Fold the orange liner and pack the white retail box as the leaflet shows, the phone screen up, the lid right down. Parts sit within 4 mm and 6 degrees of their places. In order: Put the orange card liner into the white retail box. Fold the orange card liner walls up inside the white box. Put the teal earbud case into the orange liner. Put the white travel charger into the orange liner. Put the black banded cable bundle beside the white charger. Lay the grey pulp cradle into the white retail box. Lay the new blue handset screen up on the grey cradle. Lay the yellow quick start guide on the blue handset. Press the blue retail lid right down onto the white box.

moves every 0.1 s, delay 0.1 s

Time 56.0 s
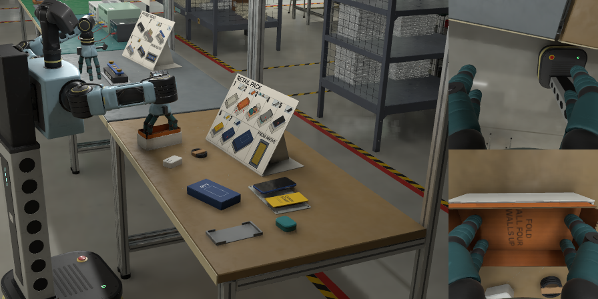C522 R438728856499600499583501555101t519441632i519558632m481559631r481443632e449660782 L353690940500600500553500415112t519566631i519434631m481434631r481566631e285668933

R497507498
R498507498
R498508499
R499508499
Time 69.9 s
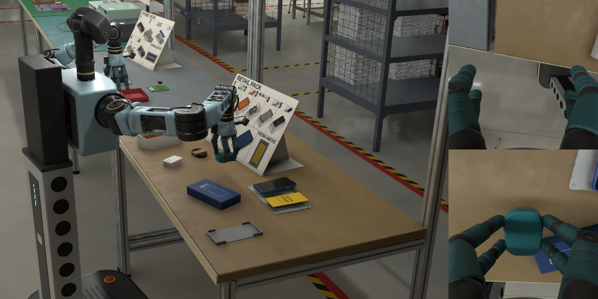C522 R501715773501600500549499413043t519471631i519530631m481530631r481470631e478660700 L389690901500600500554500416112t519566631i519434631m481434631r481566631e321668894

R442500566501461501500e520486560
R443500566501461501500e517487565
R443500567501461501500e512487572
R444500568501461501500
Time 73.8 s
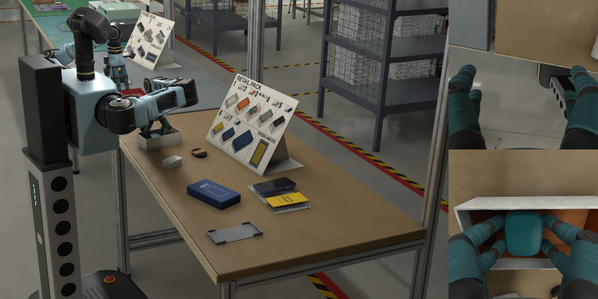C522 R433732854499600501583500555043t519471631i519530631m481530631r481470631e466664785 L389690901500600500554500416112t519566631i519434631m481434631r481566631e321668894

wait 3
Rt500504499i500494499m500494499r500506499
Rt500501500i500501500m500501500r500501500
Rt500498500i500502500m500502500r500498500
Rt500496500i500504500m500504500r500496500
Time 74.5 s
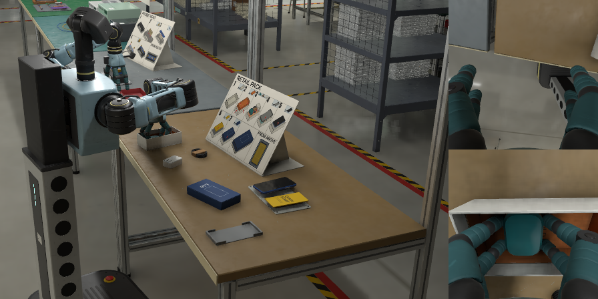C522 R433733854499600501583500555045t519470631i519532631m481531631r481470631e466665785 L389690901500600500554500416112t519566631i519434631m481434631r481566631e321668894

Rt500496500r500496500
Ri500502500
Rt500498500r500498500
hold
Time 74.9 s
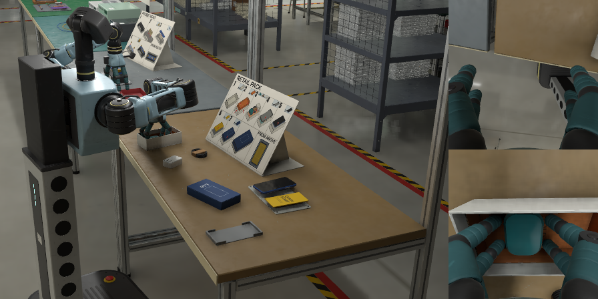C522 R433733854499600501583500555053t519465631i519534631m481534631r481466631e466665785 L389690901500600500554500416112t519566631i519434631m481434631r481566631e321668894

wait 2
R501498499497500505500
R502496500494500509500
R503494501490500514500
R503492501488500516500
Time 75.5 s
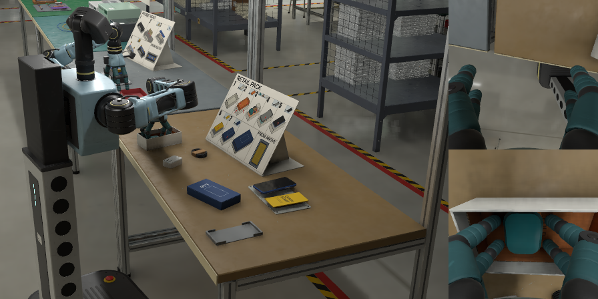C522 R434733854494600497583507555053t519465631i519534631m481534631r481465631e466665785 L389690901500600500554500416112t519566631i519434631m481434631r481566631e321668894

R503492501488500517500
R501493500490500515500t500501500i500499500m500499500r500501500
R500496499492500512500t500504500i500494500m500494500r500506500
R497497497494500509500t500505500i500496500m500495500r500505500
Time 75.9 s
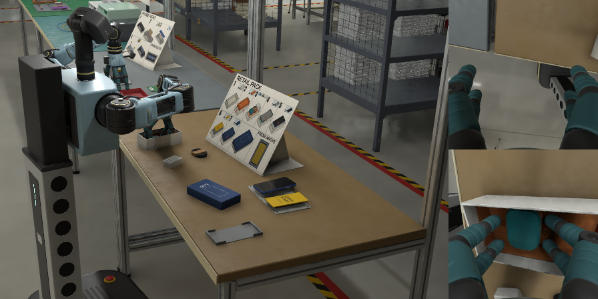C522 R434730854475596484580529553051t519466631i519533631m481533631r481467631e463670788 L389690901500600500554500416112t519566631i519434631m481434631r481566631e321668894

R496499496496500506500t500503500i500496500
R495499495497500505500t500506500i500491499m500491499r500509499
R494500495497500505500t500501500i500498500m500498500r500502500
R494500495497500505500t500505499i500494499m500493499r500507499
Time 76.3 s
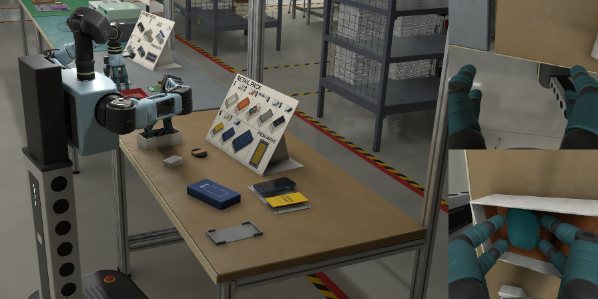C522 R433730853469593480578537551038t519472631i519526630m481526630r481474631e462672789 L389690901500600500554500416112t519566631i519434631m481434631r481566631e321668894

R494500495496500505500t500501500i500499500m500499500r500501500
R494500495497500505500t500504499i500494499m500494499r500506499
R493500494497500504500t500500501i500500501m500500501r500501500
R492500493t500503500i500495499m500495499r500505499e500500500
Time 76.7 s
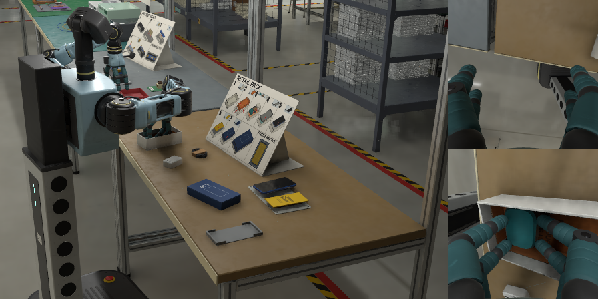C522 R431730852465591477576542550033t519475630i519523630m481523630r481477630e461673789 L389690901500600500554500416112t519566631i519434631m481434631r481566631e321668894

R493499494t500500501i500499500m500499500r500500501
Ri500501500m500502500r500497501
R498499497i500503501m500503501
hold
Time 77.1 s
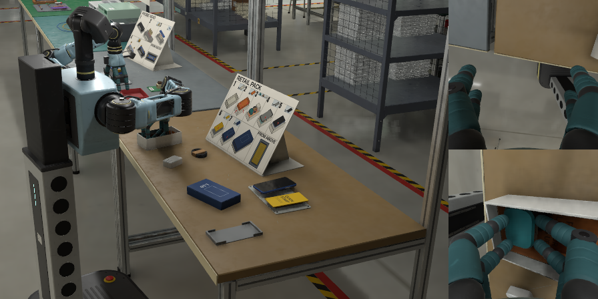C522 R429730851464590476575544549032t519475631i519523630m481523630r481477631e462673789 L389690901500600500554500416112t519566631i519434631m481434631r481566631e321668894

Rr500499500
Rt500501500
R500498499501500499500t500498500i500503500m500503500r500498500
R500489499505500494500
R501477500508499489500i500502500r500498500
R501463500508499489500
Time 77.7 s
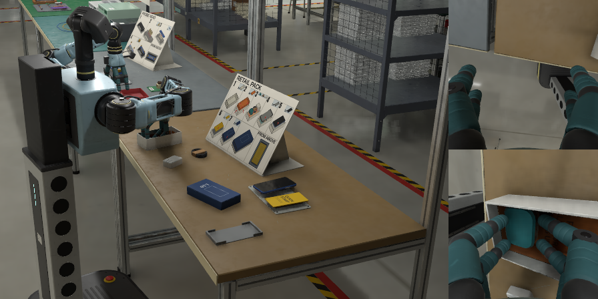C522 R429730851465591477576542550037t519474631i519526631m481526631r481474631e462672788 L389690901500600500554500416112t519566631i519434631m481434631r481566631e321668894

R501453499
R500452499e499473499
R500456499
R500469498
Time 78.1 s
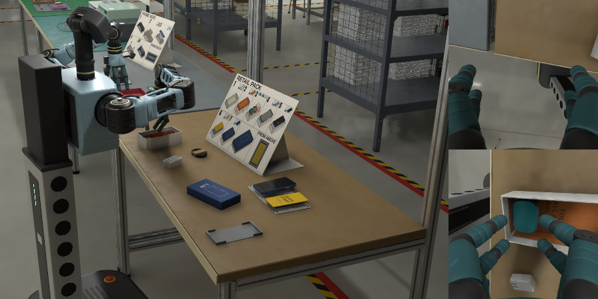C522 R430716851474595483579531553038t519473631i519527631m481527631r481473631e464662787 L389690901500600500554500416112t519566631i519434631m481434631r481566631e321668894

hold
R500493498
hold
hold
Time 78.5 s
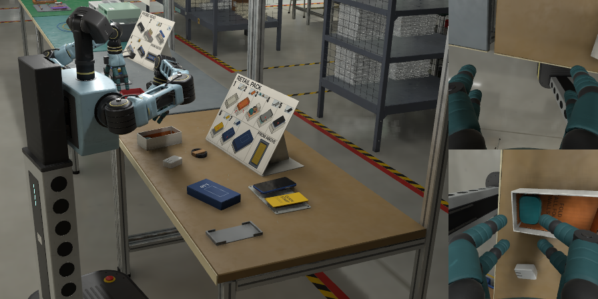C522 R430710851474595483579531553038t519473631i519527631m481527631r481473631e464660786 L389690901500600500554500416112t519566631i519434631m481434631r481566631e321668894

hold
B500502496
B500507484
B501514467
B502520450
